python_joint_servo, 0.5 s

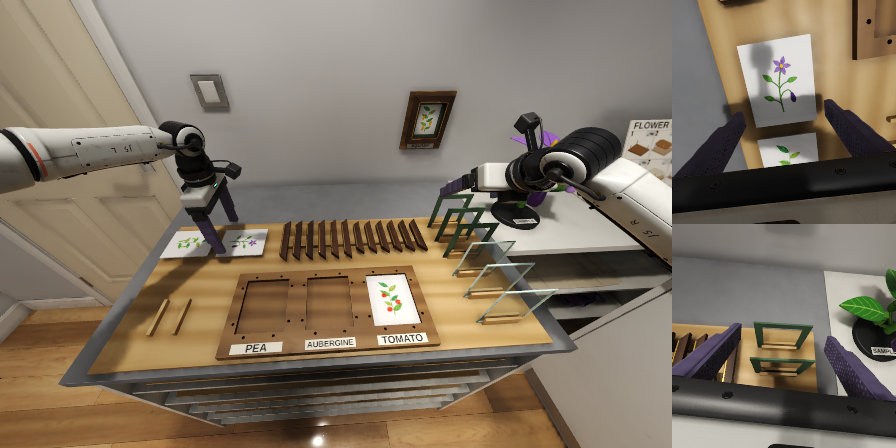R joints 59 53 -47 103 -132 74 -142, 636 -313 173, 70 1 -71, 1 -100 0, 116. L joints 102 39 -118 67 -73 75 -61, 573 323 65, 0 0 -100, -100 -9 0, 110. Torso joints 387. Base. Head 3 43. Camera 153 4 501, 73 3 -68, 4 -100 0
right.servo_j([1.024, 0.934, -0.819, 1.789, -2.302, 1.296, -2.485])
right.gripper.move(0.116)
left.servo_j([1.777, 0.685, -2.052, 1.177, -1.279, 1.311, -1.063])
left.gripper.move(0.110)
torso.move(0.387)
base.move(0.000, 0.000, 0.000)
head.move(0.044, 0.751)

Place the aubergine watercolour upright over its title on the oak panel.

left.servo_j([1.716, 0.673, -2.057, 1.162, -1.299, 1.256, -1.060])
